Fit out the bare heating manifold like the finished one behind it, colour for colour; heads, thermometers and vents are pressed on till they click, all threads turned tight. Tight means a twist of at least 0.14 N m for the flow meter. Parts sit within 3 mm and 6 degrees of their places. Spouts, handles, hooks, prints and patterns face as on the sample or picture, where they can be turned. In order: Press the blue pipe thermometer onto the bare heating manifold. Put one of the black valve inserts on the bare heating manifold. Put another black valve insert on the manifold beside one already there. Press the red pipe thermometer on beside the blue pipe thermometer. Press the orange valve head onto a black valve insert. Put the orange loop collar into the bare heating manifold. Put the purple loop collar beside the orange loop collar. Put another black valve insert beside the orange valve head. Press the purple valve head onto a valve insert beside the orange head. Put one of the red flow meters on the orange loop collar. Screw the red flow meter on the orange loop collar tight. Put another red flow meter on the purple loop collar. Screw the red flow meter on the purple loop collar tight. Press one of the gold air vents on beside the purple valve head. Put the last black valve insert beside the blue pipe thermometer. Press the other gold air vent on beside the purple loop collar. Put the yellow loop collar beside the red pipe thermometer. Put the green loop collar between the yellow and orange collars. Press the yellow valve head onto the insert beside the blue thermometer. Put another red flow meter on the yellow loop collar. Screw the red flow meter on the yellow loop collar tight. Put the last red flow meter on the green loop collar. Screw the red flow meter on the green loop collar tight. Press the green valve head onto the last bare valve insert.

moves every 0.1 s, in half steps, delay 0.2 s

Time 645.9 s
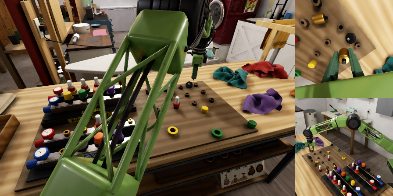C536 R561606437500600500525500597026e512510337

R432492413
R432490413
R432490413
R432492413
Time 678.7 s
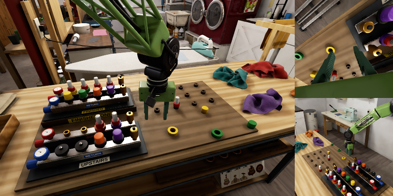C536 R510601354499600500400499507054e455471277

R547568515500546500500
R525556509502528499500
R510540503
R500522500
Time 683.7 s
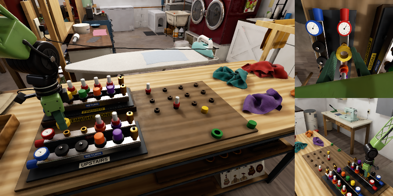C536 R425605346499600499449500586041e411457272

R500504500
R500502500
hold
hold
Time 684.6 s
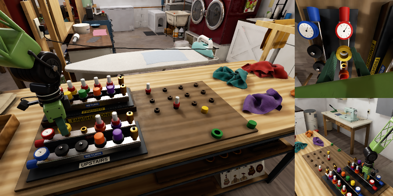C536 R425609346499600499449500586041e411458273

R500518500
R500522500
R500516500
R500508500501500502510
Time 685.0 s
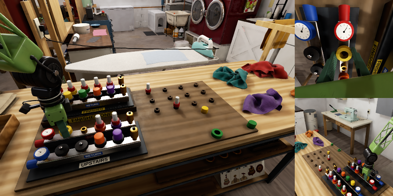C536 R425613346500600499449500586041e411459276

hold
R500502500500500500500
hold
hold
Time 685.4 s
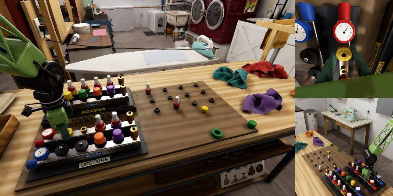C536 R425615346499600500449500586049e412460277

hold
R500482500
R502462499500500500504
R513434499
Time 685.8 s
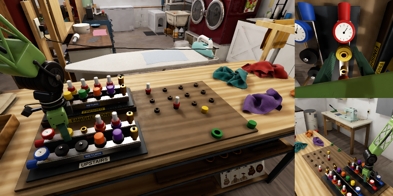C536 R425615346499600500449500586051e412460278

R529416503
R558418505
R585438507
R603466508
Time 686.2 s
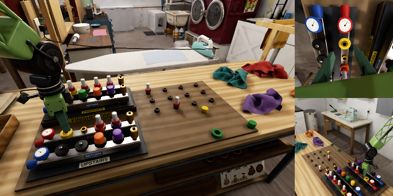C536 R429600346499600500449500586055e411455269

R611486507
R613502508
R613510508
R611514507501500497500
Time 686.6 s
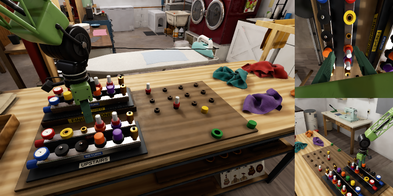C536 R452593348499600500449500586055e420455265

R611514507
R611516507
R613516508
R613516508
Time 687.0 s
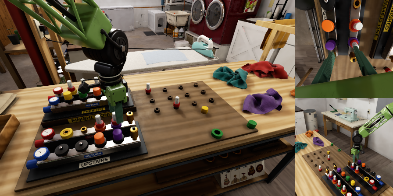C536 R476596349499600500449500586055e433459269

R611516507
R611516507
R611514509
R611516509
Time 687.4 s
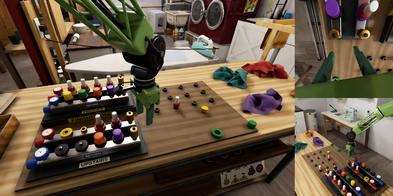C536 R500599351499600500449500586055e447466274

R611516507
R611516507
R613516506
R613516506
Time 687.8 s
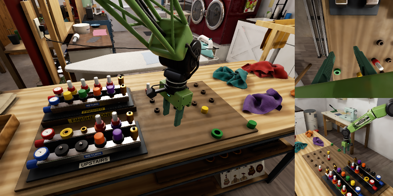C536 R524603353499600500449500586055e462475278

R611516507
R609518508
R609524508
R602536506
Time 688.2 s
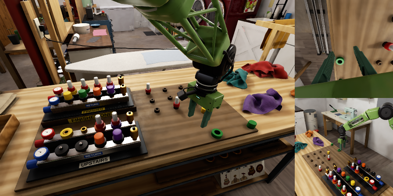C536 R549606354499600500449500586055e477485281

R587548506
R552550505
R520544501
R503526501
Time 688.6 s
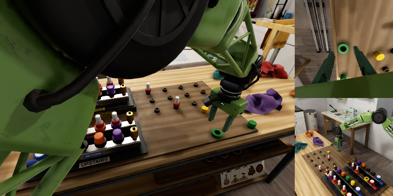C536 R569614356499600500449500586055e492499284

R500516500
R498506501
hold
hold
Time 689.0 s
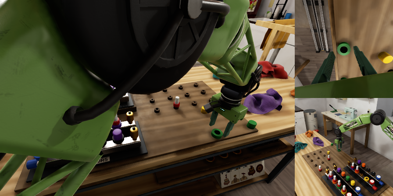C536 R570620356500600500449500586055e495503286

hold
R498516501
R498530501
R501530502500502500500
R500520500
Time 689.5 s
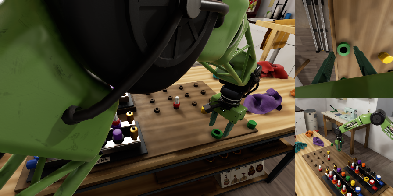C536 R570621356500600500449500586055e495504286

R499514498
R500512500
hold
hold
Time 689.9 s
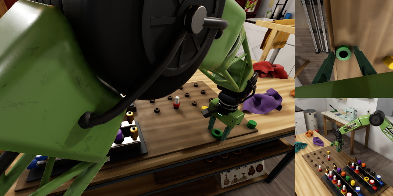C536 R570626356500600500450500587055e496506287

R500500500499500498481
hold
hold
hold
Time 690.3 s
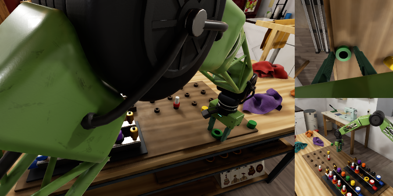C536 R570627356500600500450500587053e496506288

hold
hold
R500498500500500500494
R500492500
R496482500
